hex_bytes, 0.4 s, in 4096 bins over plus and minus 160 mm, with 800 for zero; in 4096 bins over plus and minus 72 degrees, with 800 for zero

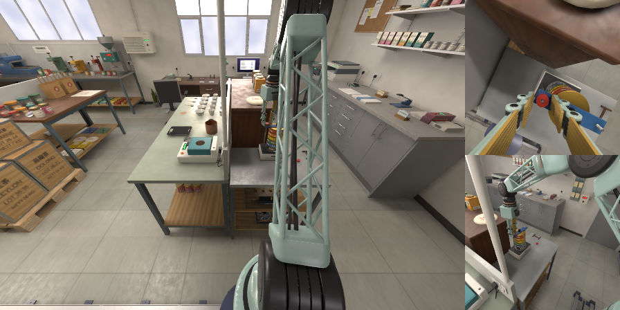R 244 503 995, 0 100 0, 95 0 32, 42. Base. Camera 805, 0 63 78, 100 0 0

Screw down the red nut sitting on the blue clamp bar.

8008008008027FF410C24800800800
